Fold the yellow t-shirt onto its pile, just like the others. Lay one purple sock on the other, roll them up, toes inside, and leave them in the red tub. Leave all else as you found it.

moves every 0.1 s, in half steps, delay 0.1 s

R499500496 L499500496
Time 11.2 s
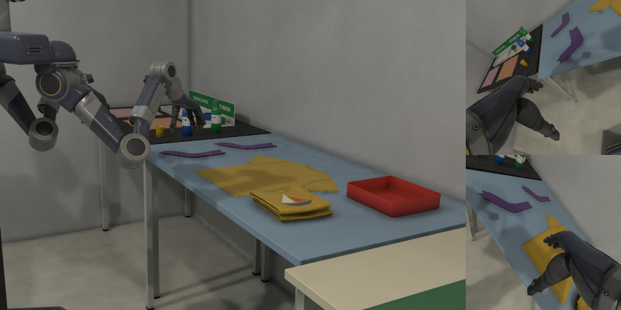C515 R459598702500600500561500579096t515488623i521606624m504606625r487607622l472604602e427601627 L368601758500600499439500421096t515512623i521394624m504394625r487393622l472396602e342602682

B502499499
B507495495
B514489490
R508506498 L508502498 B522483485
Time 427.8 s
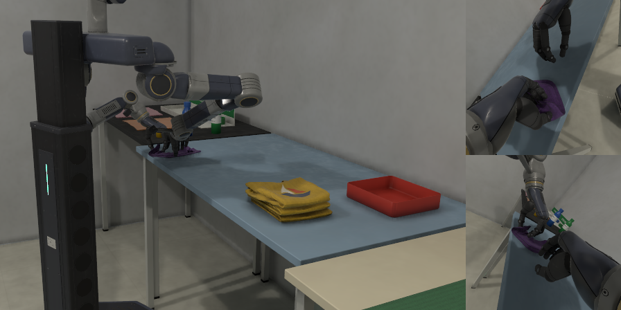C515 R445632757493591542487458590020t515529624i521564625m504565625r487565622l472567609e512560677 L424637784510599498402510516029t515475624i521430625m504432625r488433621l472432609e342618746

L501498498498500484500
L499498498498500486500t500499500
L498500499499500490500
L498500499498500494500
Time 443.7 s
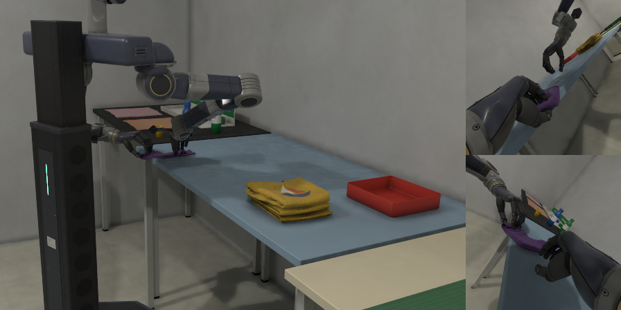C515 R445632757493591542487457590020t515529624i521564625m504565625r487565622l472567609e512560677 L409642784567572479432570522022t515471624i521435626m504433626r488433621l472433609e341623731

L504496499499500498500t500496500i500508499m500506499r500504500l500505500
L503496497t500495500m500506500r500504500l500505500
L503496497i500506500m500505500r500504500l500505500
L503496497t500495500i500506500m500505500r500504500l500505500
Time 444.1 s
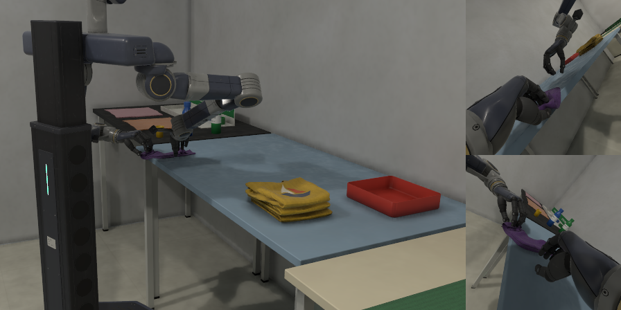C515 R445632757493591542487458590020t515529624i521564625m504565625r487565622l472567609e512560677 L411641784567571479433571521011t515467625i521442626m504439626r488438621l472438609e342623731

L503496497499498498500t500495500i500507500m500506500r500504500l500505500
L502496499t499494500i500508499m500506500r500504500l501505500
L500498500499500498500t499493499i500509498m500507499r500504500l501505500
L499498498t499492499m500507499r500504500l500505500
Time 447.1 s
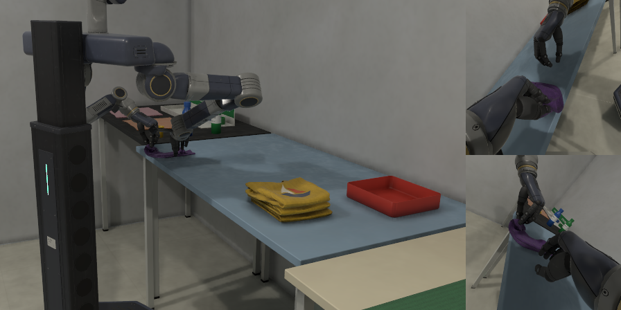C515 R445632757493591542487458590020t515529624i521564625m504565625r487565622l472567609e512560677 L416631782513599497403513521000t516461626i522447626m504449625r488453621l472451609e336618744

L515492494506494529500e503466562
L515494496506494529500
L516496498506494528500
L518496497504492530500
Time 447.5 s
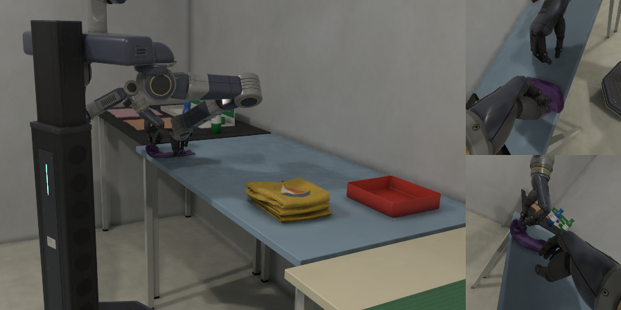C515 R445632757493591542487458590020t515529624i521564625m504565625r487565622l472567609e512560677 L419630782490599502402490516000t515461626i522447626m504449625r488453621l472451609e337611757

L518496497504492530500
L518498497504492530500
L515500496504492528500
L510498497502496516500
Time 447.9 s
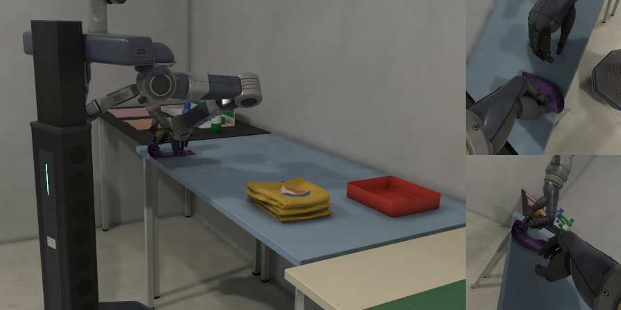C515 R445632757493591542487458590020t515529624i521564625m504565625r487565622l472567609e512560677 L422629782467594503406467510000t515461626i522448626m504449625r488453621l472451609e345604769

hold
L499498498500500500500
hold
hold
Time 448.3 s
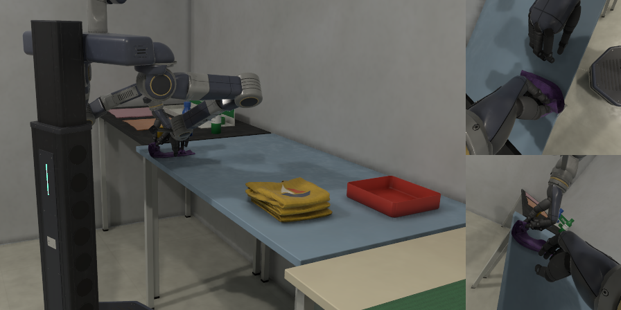C515 R445632757493591542487458590020t515529624i521564625m504565625r487565622l472567609e512560677 L423629782463593503408463508000t515461626i522448626m504449625r488453621l472451609e349601772

L504502499502498516500
L508506500502494531500
L513506501503494532500
L512506499502494529500
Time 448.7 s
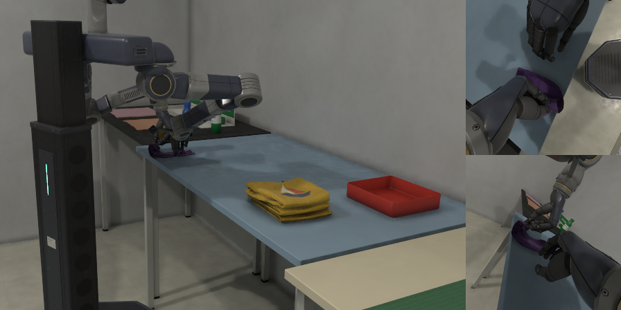C515 R445632757493591542487458590020t515529624i521564625m504565625r487565622l472567609e512560677 L424630782449586503414449505000t515461626i522448626m504449625r488453621l472451609e354598775

L512508499503492524500
L513508501502492520500e541470520
L511508501500494516500e533466520
L511508501501494510500e526476511
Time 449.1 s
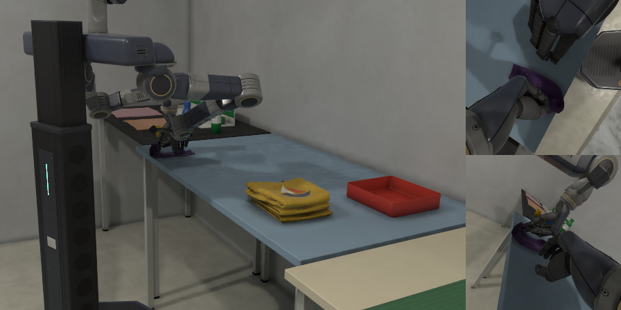C515 R445632757493591542487458590020t515529624i521564625m504565625r487565622l472567609e512560677 L426631782434575500425434501000t515461626i522448626m504449625r488453621l472451609e365592780

L510508499501494504500e520488505
L510508499501496502500
L510506499500498500500
L510506499499498498500
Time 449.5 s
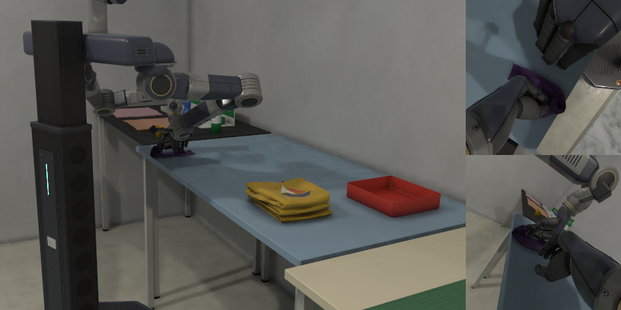C515 R445632757493591542487458590020t515529624i521564625m504565625r487565622l472567609e512560677 L429633782431573498427431498000t515461626i522448626m504449625r488453621l472451609e369589781

L510506499500498500500
L508504498500498500500
L504502499
hold
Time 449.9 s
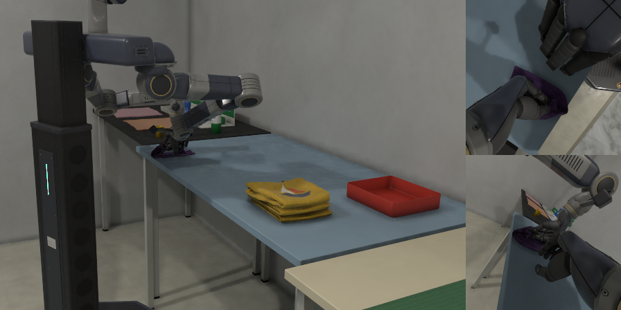C515 R445632757493591542487458590020t515529624i521564625m504565625r487565622l472567609e512560677 L431634783432573497427432497000t515461626i522448626m504449625r488453621l472451609e371589781

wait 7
L499498498
hold
hold
hold
hold
hold
L501502498500498492500
L506504498501496483500
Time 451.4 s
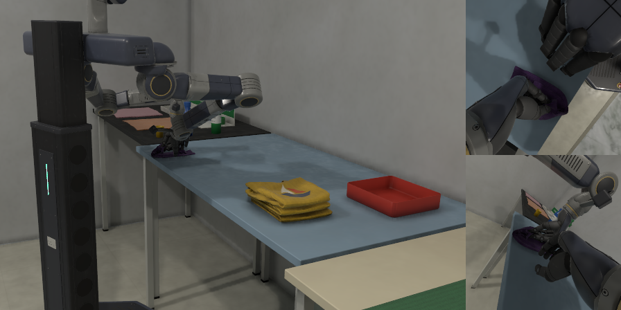C515 R445632757493591542487458590020t515529624i521564625m504565625r487565622l472567609e512560677 L431634783432574496426432497000t515461626i522448626m504449625r488453621l472451609e371589781

L504504499502496479500
L500502500502498477500
L498502499501500475500
L498502499501500475500
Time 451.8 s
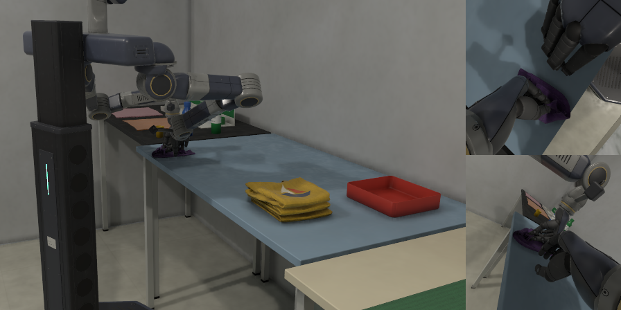C515 R445632757493591542487457590020t515529624i521564625m504565625r487565622l472567609e512560677 L433636783446584496416446494000t515461626i522448626m504449625r488453621l472451609e364593779

L498500499501500483500
hold
hold
hold
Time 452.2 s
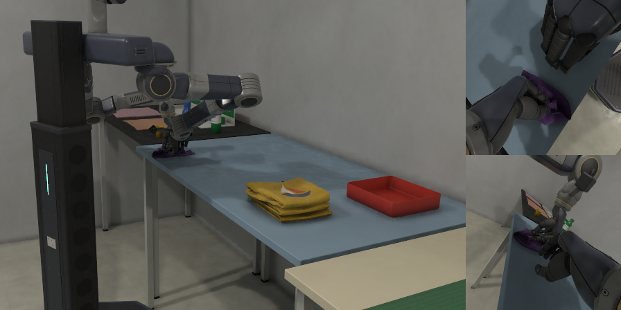C515 R445632757493591542487458590020t515529624i521564625m504565625r487565622l472567609e512560677 L433636783455589497411455494000t515461626i522448626m504449625r488453621l472451609e358597777

L498502499502500485500t503471487i497517493m501507497r500499500l500499500
L495502497502500470500t502485493i498503498m500499498r499493501l500495500
L495500497502500464500t500502498i499494499m500491500r499486500l499487500
L498500499502500464500t500509499i499490499m500489500r500488500l500485500
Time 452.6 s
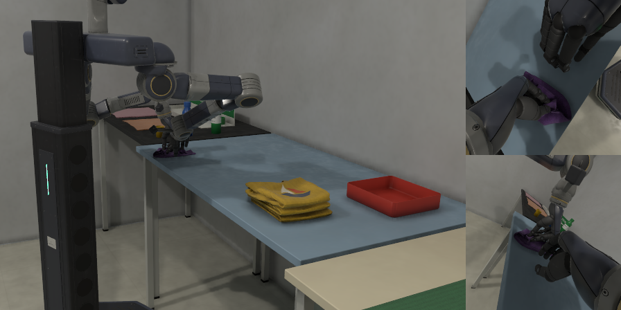C515 R445632757493591542487458590020t515529624i521564625m504565625r487565622l472567609e512560677 L433637783468595498405468494000t515461625i522446627m504447625r487449622l472448609e353601773

L499500498502500464500t500511500i499489499m500490500r501493499l500489500
L499500498503500466500t500510500i499492499r501495500l501494500e458534445
L496498499501500466500t500506500i500498500m500498500r500496500
L493498498501500466500t500504500
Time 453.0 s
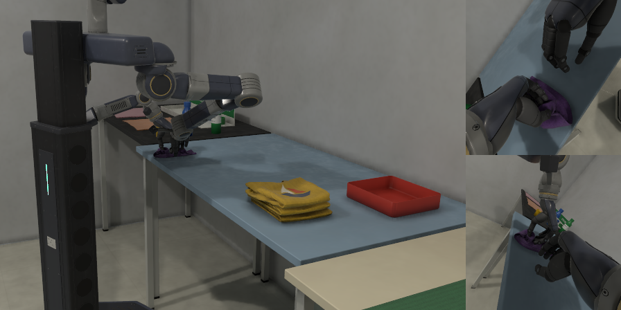C515 R445632757493591542487457590020t515529624i521564625m504565625r487565622l472567609e512560677 L434637783495600499400495494021t515471624i521435625m504436625r488438621l472435609e342609761

L493498498502500468500i500502500m500501500
L493498498503500468500
L493498498502500468500t501501500
L493498498503500472500t501500500
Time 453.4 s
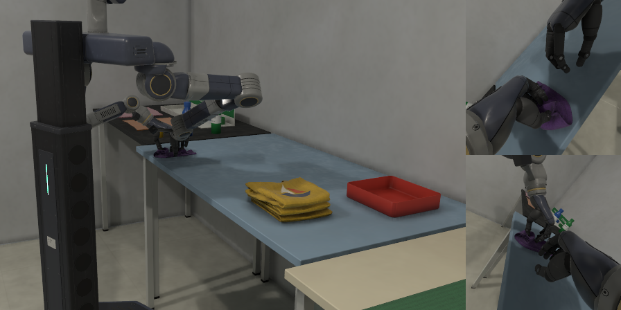C515 R445632757493591542487458590020t515529624i521564625m504565625r487565622l472567609e512560677 L433636783521598501402521494021t515472624i521437625m504436625r488436621l473434609e337617745

L496500499501500483500t501499501
Lt500499501
Lt500499501
hold
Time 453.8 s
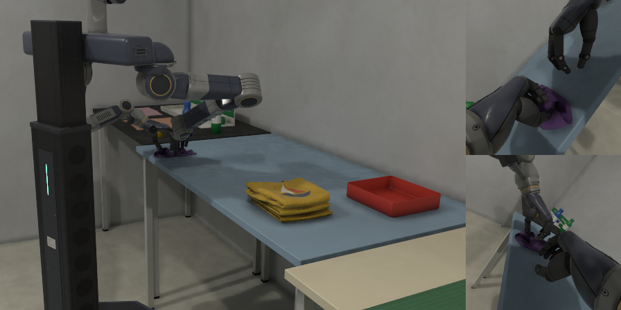C515 R445632757493591542487458590020t515529624i521564625m504565625r487565622l472567609e512560677 L433636783531595502405531494020t515471624i521437625m504436625r488436621l473434609e338621736

L499502496499500498500t500499500
L495500497500500485500
L491498498501500473500
L489500497503500468500
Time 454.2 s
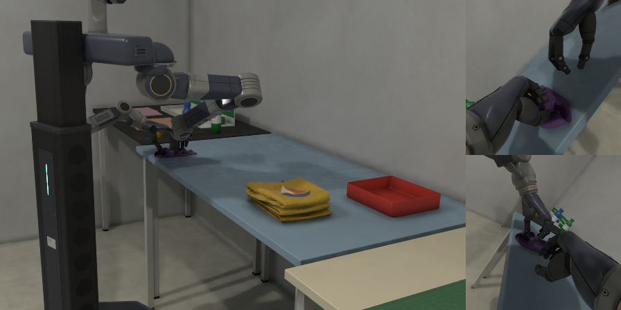C515 R445632757493591542487458590020t515529624i521564625m504565625r487565622l472567609e512560677 L433636783538593502408538494018t515469624i521437625m504436625r488436621l473434609e338622732

L491498498503500466500t499501500e526514437
L495496497503502468500e470494481
L493498498504502470500e395462533
L487502497500500471500e386450546
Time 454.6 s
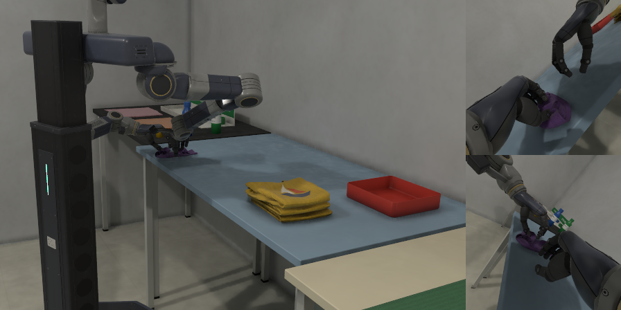C515 R445632757493590542487457590020t515529624i521564625m504565625r487565622l472567609e512560677 L432634783560580504420560496018t515470624i521437625m504436625r488436621l473434609e340624720

L485504498500498471500e424458534
L489504499502498468500t500501501e458472520
L491504498502500470500e479484512
L491502498502500470500e494494508
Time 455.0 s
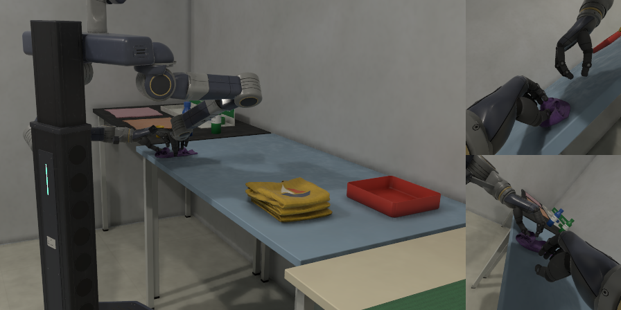C515 R445632757493591542487457590020t515529624i521564625m504565625r487565622l472567609e512560677 L430635783576564505436577496017t515468624i521437625m504436625r488436621l473434609e321615728

L492502500500500471500e505502503
L494500500501500481500t500503500e509506502
L499500498t500504500
L501500498
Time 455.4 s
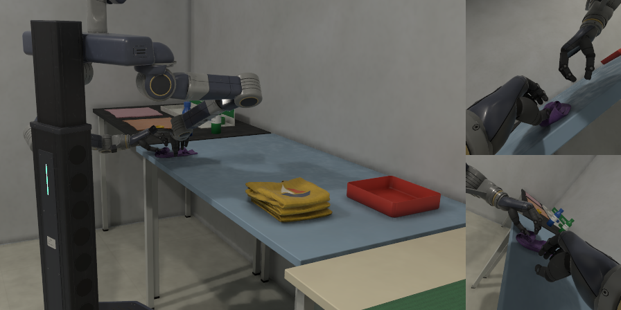C515 R445632757493591542487458590020t515529624i521564625m504565625r487565622l472567609e512560677 L429634783586550506450586497016t515468624i521437625m504436625r488436621l473434609e321615728

hold
Lt500500501i500501500m500502500r500502500l500502500
L499502498t500497500i500504500m500505500r500505500l500505500
L498504499t500496500
L497504497t500496500i500504500m500505500r500505500l500505500
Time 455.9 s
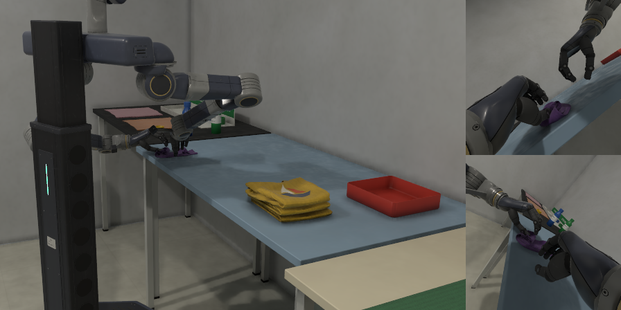C515 R445632757493591542487458590020t515529624i521564625m504565625r487565622l472567609e512560677 L429634783586551506449586497014t515467624i521438625m504438625r488438621l473436609e321615728

L497504497501500502500t500497500i500504500m500505500r500505500l500505500
L498504499499500504500t499498500i500504500m500505500r500505500l500505500
L498504499499500504500t500498500i500504500m500505500r500505500l500505500
L497504497500500508500t500498501i500504500m500505500r500505500l500505500
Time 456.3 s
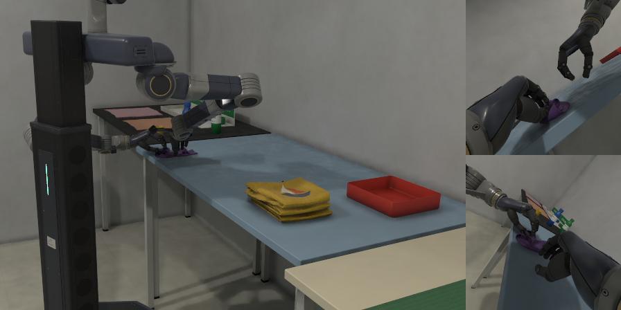C515 R445632757493591542487458590020t515529624i521564625m504565625r487565622l472567609e512560677 L429636783585552505448585496002t515461624i521443625m504445625r487444622l472443609e321615728

L498502499500500515500i500504500m500505500r500505500l500505500
L499500498500500521500t500498501i500505500m500505500r500505500l500505500
L501500498499500525500t500496501i500505500m500505500r500505500l500504500
L502498499499500517500i500506499e477470536
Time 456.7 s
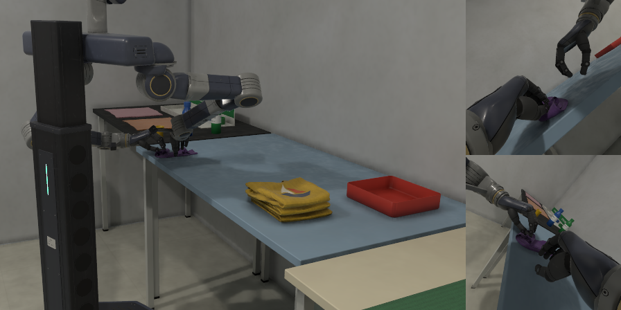C515 R445632757493591542487458590020t515529624i521564625m504565625r487565622l472567609e512560677 L428637783579561505439579496000t515458624i521446626m504450626r487450622l472449609e317611731

Lt500496499m500502499
Lt500488496i499511497m501505498
Lt502477491i498516494m501507496
Lt503469485i498520491m501510494
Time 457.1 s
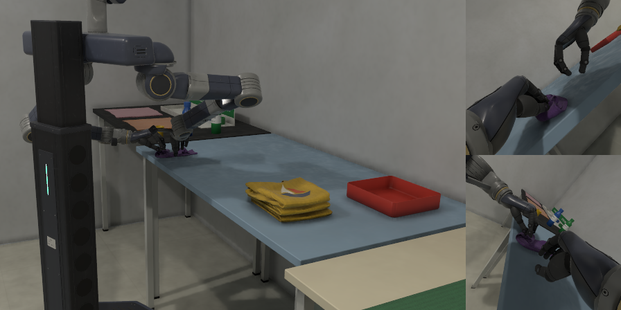C515 R445632757493591542487458590020t515529624i521564625m504565625r487565622l472567609e512560677 L428637783574567504433574496000t515456625i521447626m504452626r487453622l472451609e314607736

R500498500
R501498504 L501498502500498500500i499521491m502508496 B498501498
R502500506500498500500 L502498506t505473487 B496502495
R502498508500496500500 L500498506500498500500 B494502493
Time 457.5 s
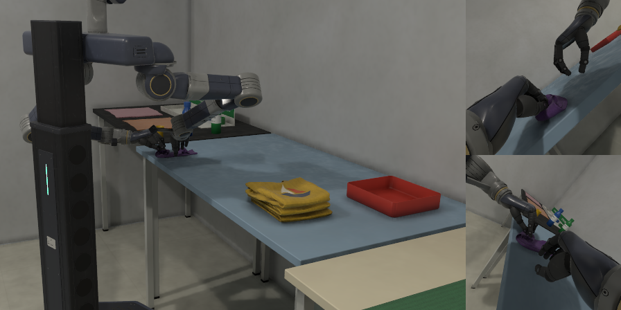C515 R445632757493591542487458590020t515529624i521564625m504565625r487565622l472567609e511560676 L428637783574567505433574495000t514452624i520446627m503454625r487453622l472451609e314607736

R501498512 L498498509500496500500 B492503492
R504498515500496500500 L501498512 B491504491
R505498517500496500500 L500500515500496500500 B490504489
R504500522500496500500 L500500516500494500500 B489504488
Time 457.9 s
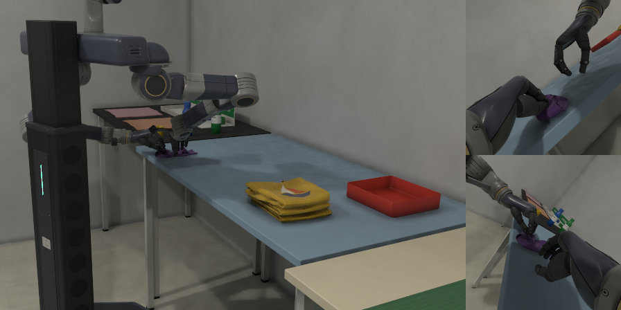C515 R445632757493591542487458590020t515529624i521564625m504565625r487565622l472567609e508559673 L428637783574567504433574495000t516453624i521446627m507454625r487453622l472451609e313608737

R506500521502494499500 L501498518502494499500 B488505487
R506498521502494499500 L502498520502494499500 B487505486
R507498525500494500500 L502500520500494500500 B486505485
R508498527500494500500e496494514 L502500520500494500500 B486506485
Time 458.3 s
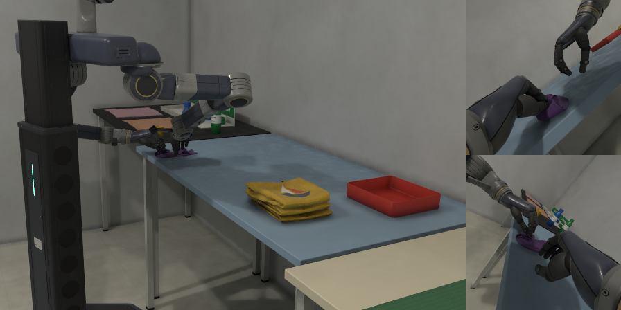C515 R445632757494590542486457589020t515529624i521564625m504565625r487565622l472567609e503558666 L428637783574567505433574496000t516453624i521446627m507454625r487453622l472451609e312609737

R507498525500494500500e496494514 L500498523500494500500 B486506484
R506498528500494500500e496498514 L500500523500494500500 B485506484
R508498527500494500500e495504512 L502500520500492500500 B485506484
R506498523500494500500e496506509 L501498518500492500500 B486506485
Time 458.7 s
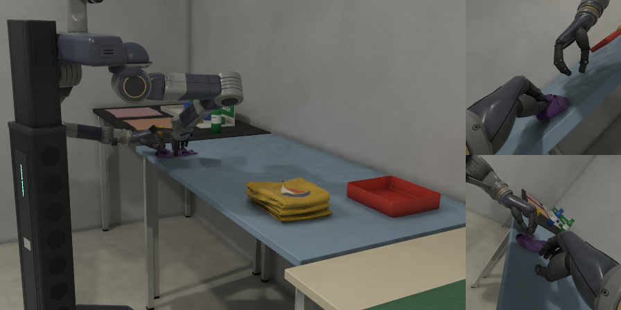C515 R445632757494591542486458590020t515529624i521564625m504565625r487565622l472567609e496557661 L428637783574567504433574496000t516453624i521446627m507454625r487453622l472451609e311609739

R506498521502494501500e495506512 L500498521500494500500 B487505486
R506500523502494499500e496502514 L502500520500494500500 B488505487
R508498521500496500500 L502498516 B489504487
R505498517500496500500 L500498515502496499500 B490504489
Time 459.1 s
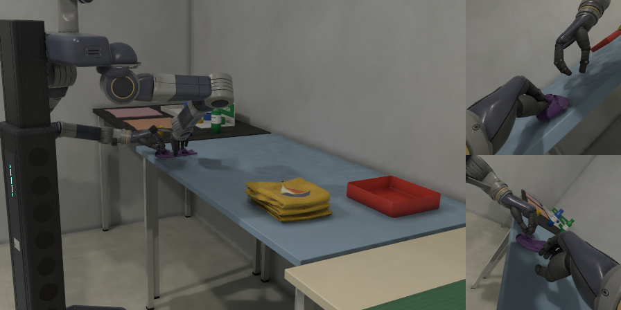C515 R445632757493591542486457589020t515529624i521564625m504565625r487565622l472567609e489558655 L428637783574567505433574495000t516453624i521446627m507454625r487453622l472451609e310610740

R504498513500496500500 L499498513502496499500 B491504490
R503500512 L501500510500496500500 B492503492
R503500510500498500500 L500500508 B494502494
R502498506 L501498504500498500500 B496502495
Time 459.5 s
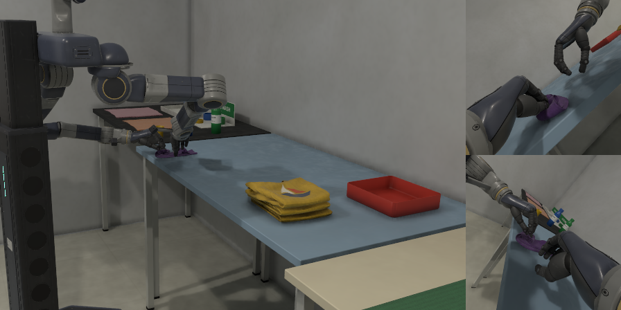C515 R445632757494591542487458590020t515529624i521564625m504565625r487565622l472567609e484558652 L428637783574567505433574495000t516453624i521446627m507454625r487453622l472451609e309610741

B497501497
L499500498
R499498498
hold
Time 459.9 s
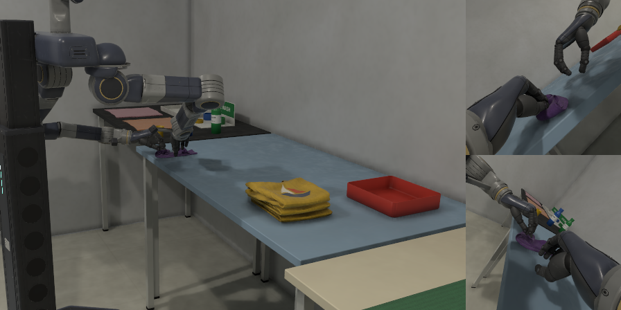C515 R445632757493591542487458590020t515529624i521564625m504565625r487565622l472567609e482558651 L428637783574567504433574495000t516453624i521446627m507454625r487453622l472451609e309610741

L499498498
hold
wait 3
R499500498e500506500 L499500498e508496498
Re498508499 Le510490493
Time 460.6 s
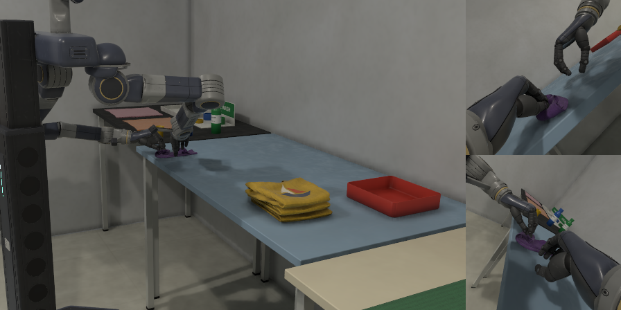C515 R445632757494591542487458590020t515529624i521564625m504565625r487565622l472567609e482558651 L428637783574567504433574495000t516453624i521446627m507454625r487453622l472451609e309610741

Re497508497 Le514484492
Re495508497 L498502499e516482491
Re493508496 Le518480489
Re493508496 Le518478491
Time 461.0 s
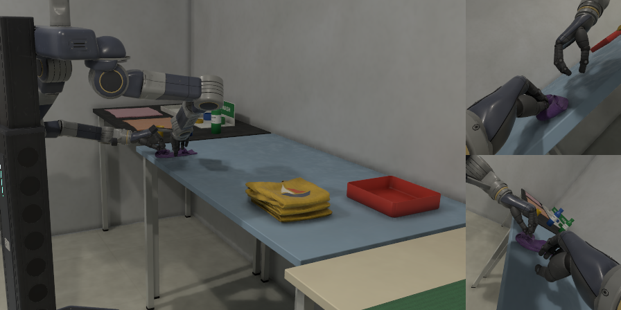C515 R445632757494591542487458590020t515529624i521564625m504565625r487565622l472567609e482559651 L428637783574567504433574495000t516453624i521446627m507454625r487453622l472451609e311607739

Re493508496 Le517480493
R498500499e493508496 L499498498e513484496
R498498499e495504497 Le510488499
hold
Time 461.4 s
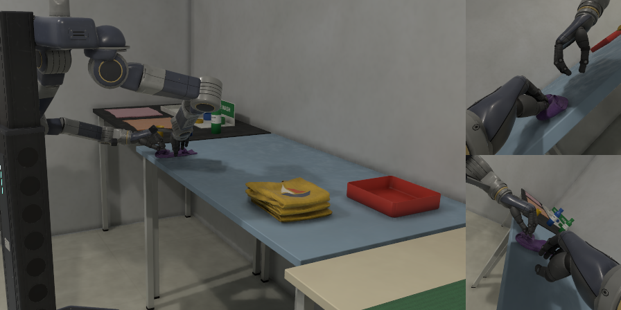C515 R445632757493591542487458590020t515529624i521564625m504565625r487565622l472567609e480560649 L428637783574567504433574495000t516453624i521446627m507454625r487453622l472451609e314603737

hold
hold
hold
L500498500500500515500
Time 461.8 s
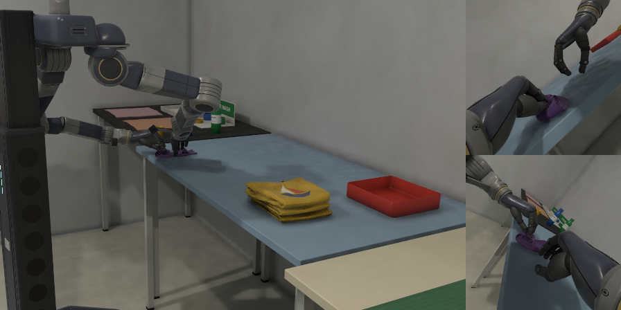C515 R445632757494591542487458590020t515529624i521564625m504565625r487565622l472567609e480560649 L429637783574567504433574495000t516453624i521446627m507454625r487453622l472451609e315602736

L502498499500498529500
L501498498498498532500
L502498499498500532500
L504498499498500532500
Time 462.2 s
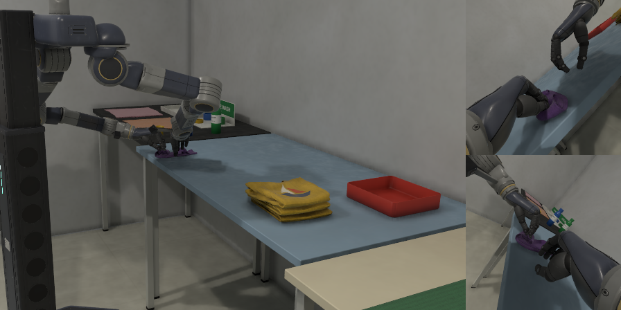C515 R445632757494591542487458590020t515529624i521564625m504565625r487565622l472567609e480560649 L429637783559581504420559494000t516453624i521446627m507454625r487453622l472451609e310594747

L504498499497500532500
L504498499497500532500
L504500499498500532500
L504500499499500534500
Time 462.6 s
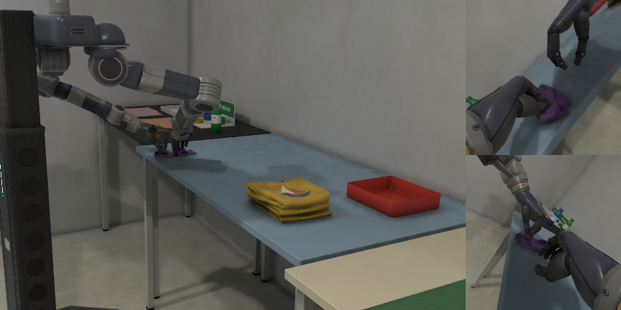C515 R445632757494591542487458590020t515529624i521564625m504565625r487565622l472567609e480560649 L429637783537593502407537494000t516453624i521446627m507454625r487453622l472451609e314570771

L504500499497500534500
L504500499497500532500
L504500499498500532500
L504500499499500534500
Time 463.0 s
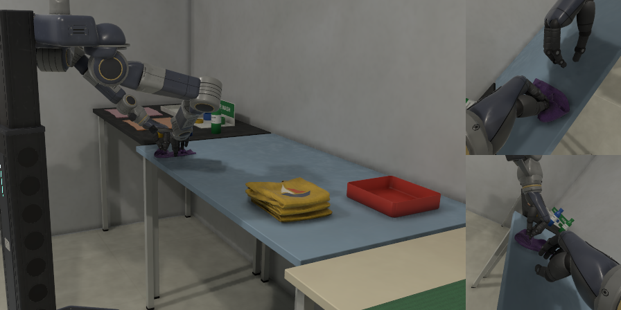C515 R445632757494591542487458590020t515529624i521564625m504565625r487565622l472567609e480560649 L429637783513599501401513493000t516453624i521446627m507454625r487453622l472451609e337540784

L504502499497500534500e612432483
L504502499497500534500e590456479
L504500499498500530500e565476482
L500502500499500519500
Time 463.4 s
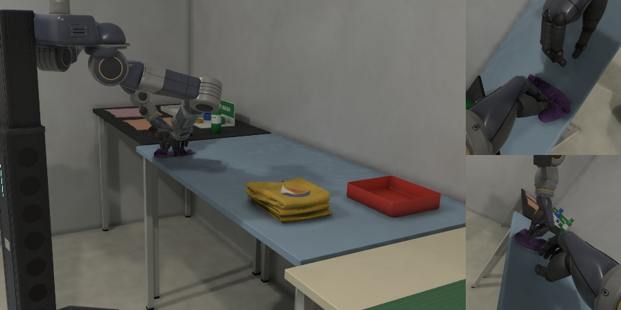C515 R445632757494591542487458590020t515529624i521564625m504565625r487565622l472567609e480560649 L430637783488599499401488494000t516453624i521446627m507454625r487453622l472451609e360523781

Le512502497
hold
L497502497
L497502497501500502500t502473487i498521491r500499500
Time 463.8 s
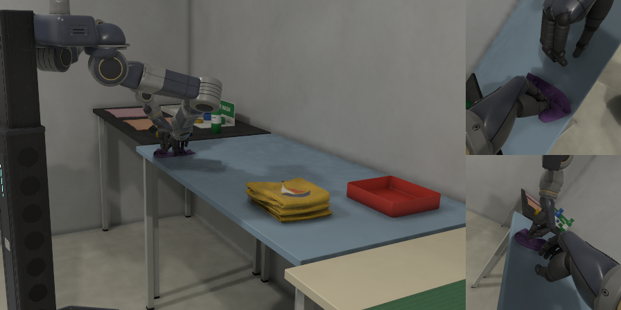C515 R445632757494591542487458590020t515529624i521564625m504565625r487565622l472567609e480560649 L430637783483599499402483493000t516453624i521446627m507454625r487453622l472451609e365521780

L495502497499500511500t501484493i499510497m498500498r499494501l499494501e512506499
L493502496497500519500t499506499i500496500m498487501r499484501l498485501e516508498
L490502494499500519500t499520500i500485499m498477502r500478500l500479500
L490500494499500513500t500522500i500484499m499479501r500481500e510504497
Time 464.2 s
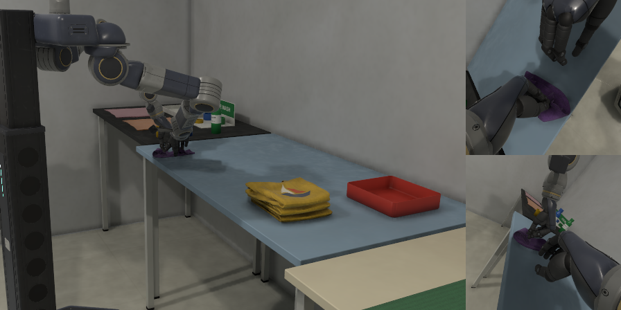C515 R445632757494591542487458590020t515529624i521564625m504565625r487565622l472567609e480560649 L429637783473596498404473493000t516455624i521445627m505450625r487444622l471442610e367521779

L488500495t500519501i500482498m499486499r501490499l501492499e493510504
L486502494i499485497m499487499r501496499l501495499e486514508
L484502494499502498500i499488498m499488500
L481502493499502496500i499491499m500490501r500499500
